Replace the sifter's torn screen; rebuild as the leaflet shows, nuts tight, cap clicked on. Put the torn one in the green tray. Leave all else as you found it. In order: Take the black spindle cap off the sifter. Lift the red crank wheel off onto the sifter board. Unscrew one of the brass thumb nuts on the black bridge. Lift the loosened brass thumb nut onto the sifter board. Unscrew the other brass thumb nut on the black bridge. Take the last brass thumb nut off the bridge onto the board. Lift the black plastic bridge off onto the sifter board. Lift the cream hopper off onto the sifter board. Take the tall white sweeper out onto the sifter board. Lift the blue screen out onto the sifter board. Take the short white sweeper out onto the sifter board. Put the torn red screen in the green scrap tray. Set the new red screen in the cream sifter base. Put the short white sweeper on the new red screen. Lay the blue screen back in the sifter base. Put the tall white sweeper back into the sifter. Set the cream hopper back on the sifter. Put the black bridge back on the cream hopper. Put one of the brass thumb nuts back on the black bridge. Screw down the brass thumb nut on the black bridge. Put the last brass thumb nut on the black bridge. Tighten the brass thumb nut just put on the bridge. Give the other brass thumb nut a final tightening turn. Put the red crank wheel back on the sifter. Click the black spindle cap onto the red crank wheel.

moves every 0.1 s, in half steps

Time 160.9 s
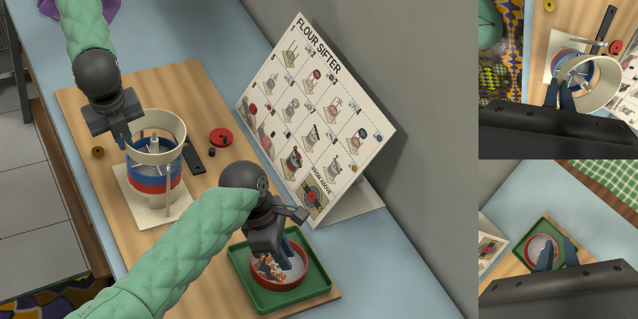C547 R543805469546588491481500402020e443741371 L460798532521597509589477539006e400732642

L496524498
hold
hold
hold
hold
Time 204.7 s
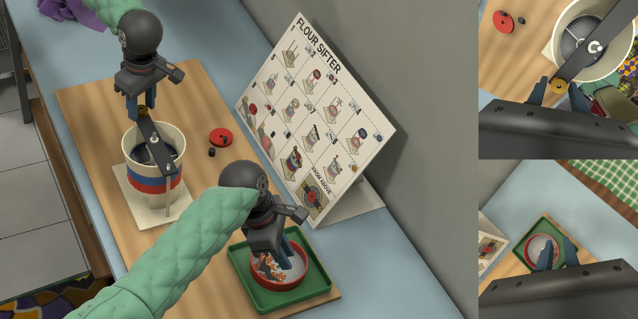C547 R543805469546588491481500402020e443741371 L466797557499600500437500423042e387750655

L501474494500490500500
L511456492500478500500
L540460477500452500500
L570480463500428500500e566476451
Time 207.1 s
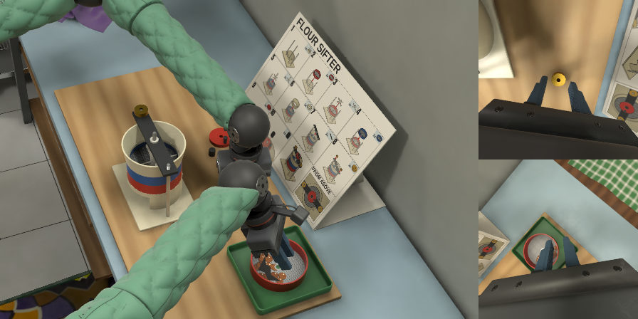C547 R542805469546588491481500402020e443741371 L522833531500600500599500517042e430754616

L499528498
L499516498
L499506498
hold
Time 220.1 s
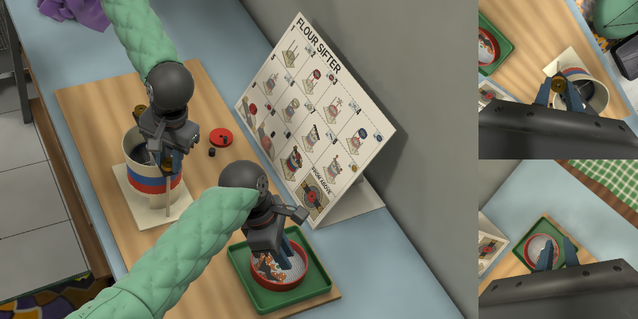C547 R543805469546588491481500402020e443741371 L483796519500600500418500557027e415726625

L498496497500616500500e516528495
L498496497500612500500
L498496497500612500500e515530496
L498496497500614500500
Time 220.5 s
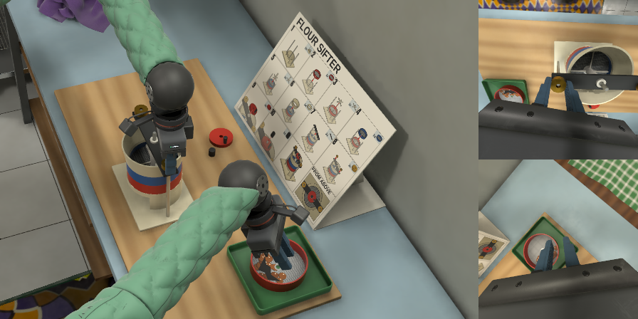C547 R543805469546588491481500402020e443741371 L483796518500600500488500599027e417731626

L498498497500614500500e513528498
L496496498500612500500
L496498498500614500500e512526496
L496498498500612500500
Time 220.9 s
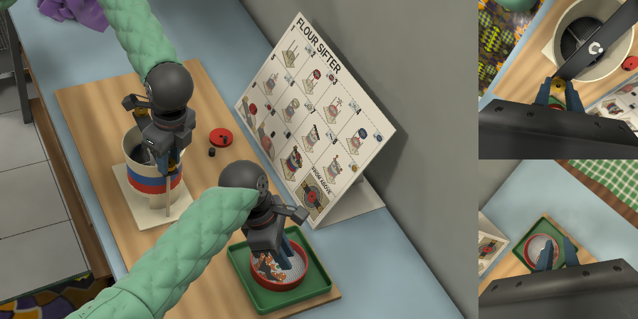C547 R543805469546588491481500402020e443741371 L483796518500600500567500574027e417735627

L497498500500610500500e512526496
L497498500500612500500
L499498498500612500500e514524492
L499498498500614500500
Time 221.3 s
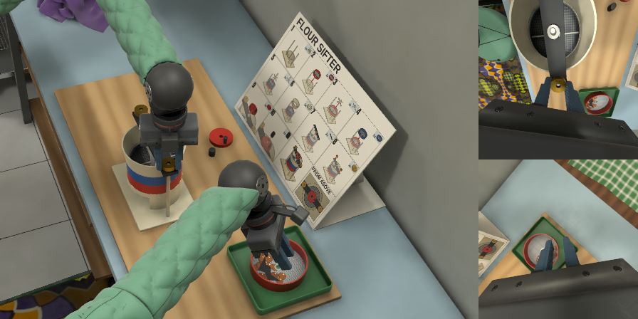C547 R542805469546588491481500402020e443741371 L482796518500600500599500511027e418739627

L499498498500610500500e512522493
L499498498500610500500
L499498498500612500500e511522494
L499498498500614500500
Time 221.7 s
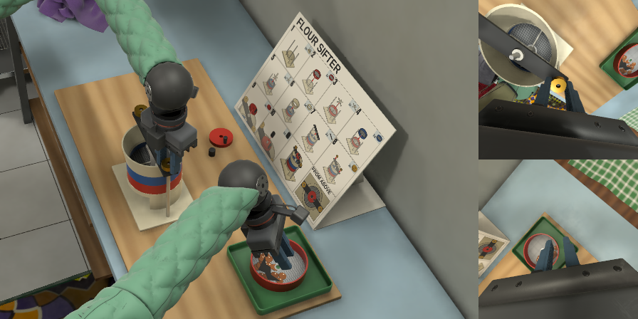C547 R542805469546588491481500402020e443741371 L482796518500600500567500426027e419743628

L499498498500612500500e511520492
L499498498500610500500
L499498498500610500500e511518492
L499498498500614500500
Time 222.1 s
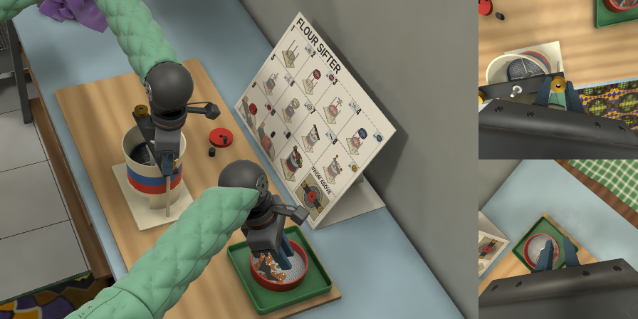C547 R543805469546588491481500402020e443741371 L482796518500600500490500401027e419746628

L499498498500612500500e511518492
L499498498500602500500
L500498497500564500500
hold
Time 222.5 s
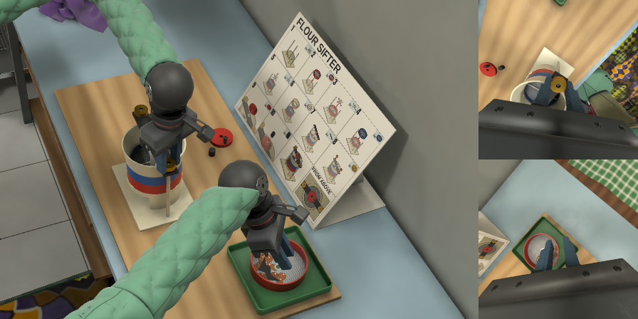C547 R543805469546588491481500402020e443741371 L482796519500600500428500430027e420748628

hold
hold
L499498498500500500500
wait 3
L498498497500498500511
hold
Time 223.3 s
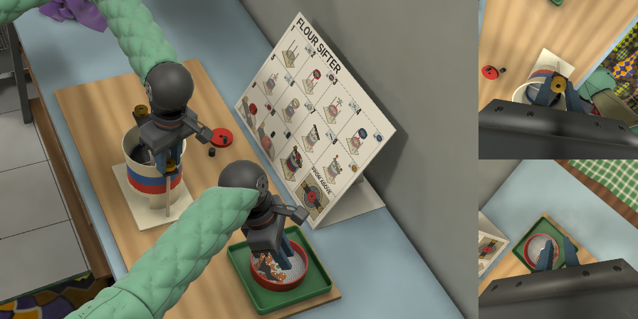C547 R543805469546588491481500402020e443741371 L482796519500600500427500432027e420749628

hold
L498496497500500500500
L498496497500484500500
L498496497500442500500
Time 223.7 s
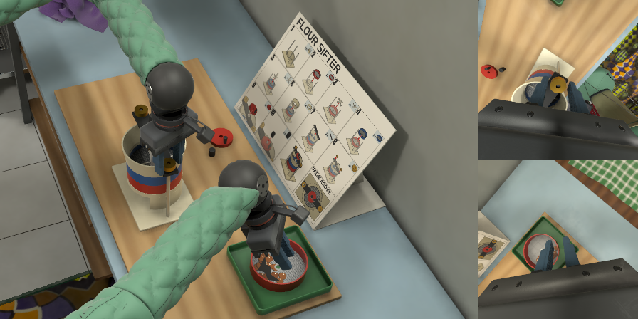C547 R543805469546588491481500402020e443741371 L482796518500600500431500428038e420749628

L498496497500408500500e507494490
L498496497500394500500
L497496500502388499500e504488492
L497498500502388499500
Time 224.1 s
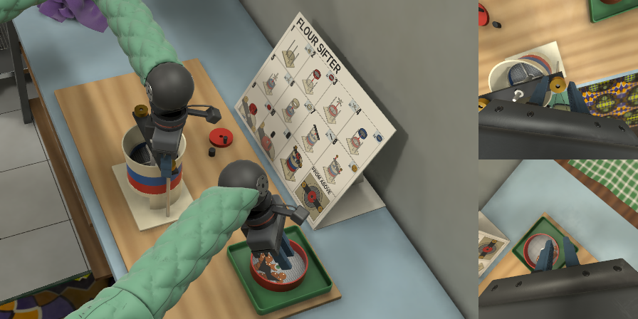C547 R543805469546588491481500402020e443741371 L482797518500600500499500400038e420746628

L498496497500390500500e506492491
L498496497500386500500
L499496498500388500500e506490491
L499498498500390500500
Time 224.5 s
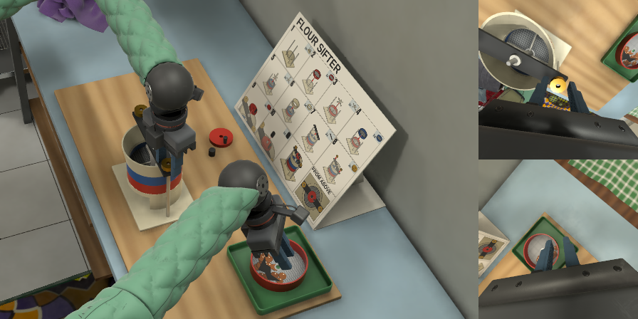C547 R543805469546588491481500402020e443741371 L482797518500600500573500432038e419743628

L498496497500388500500e506490491
L496496498500388500500
L497496500500390500500e504490492
L499498498500388500500
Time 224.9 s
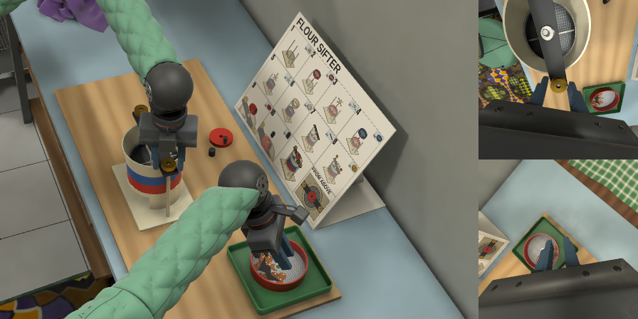C547 R543805469546588491481500402020e443741371 L482797518500600500600500509038e418739628

L498496497500390500500e508488487
L498496497500390500500
L497496500500388500500e504486489
L497498500501386502500
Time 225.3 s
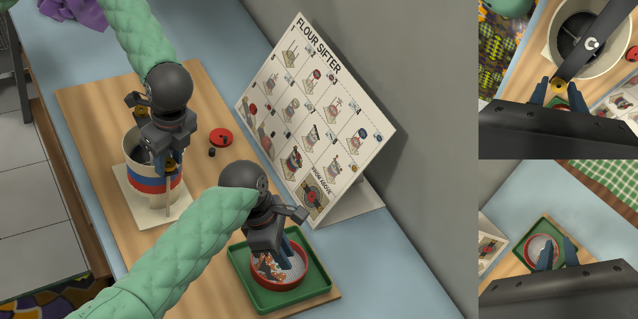C547 R543805469546588491481500402020e443741371 L482797518500600500560500580038e417735627

L499494498500388500500e506488488
L498496497500390500500
L496496498500388500500e504486489
L497498500500388500500
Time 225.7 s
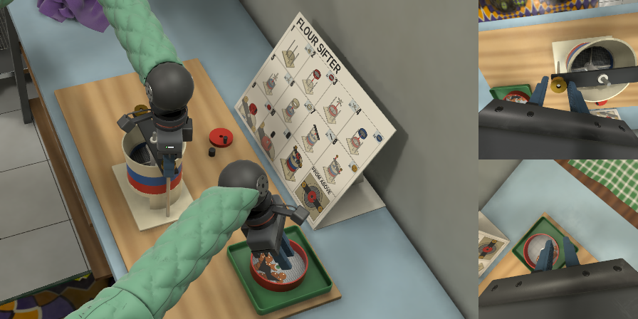C547 R543805469546588491481500402020e443741371 L482796518500600500481500598038e417731626

L499496498502388499500e506484485
L498496497500390500500
L498496497500388500500e507482482
L497498500500388500500
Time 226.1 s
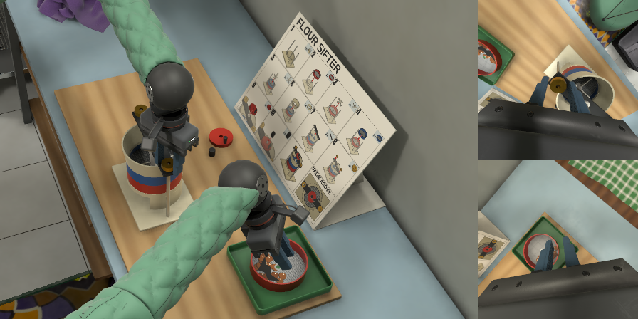C547 R543805469546588491481500402020e443741371 L482797518500600500414499551038e416727625

L498496497500404500500e505484486
L496496498500442500500
L498494497
hold
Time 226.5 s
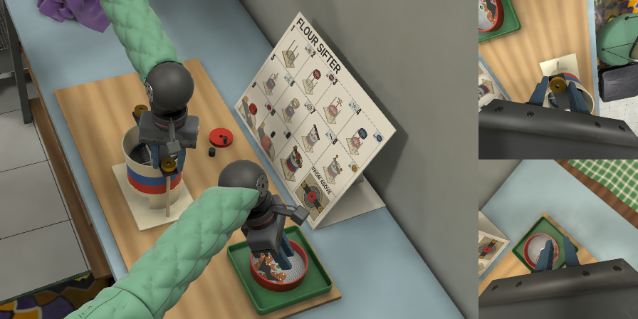C547 R542805469546588491481500402020e443741371 L482796518500600500400500508038e415723624

L499498498500500500462
hold
hold
hold
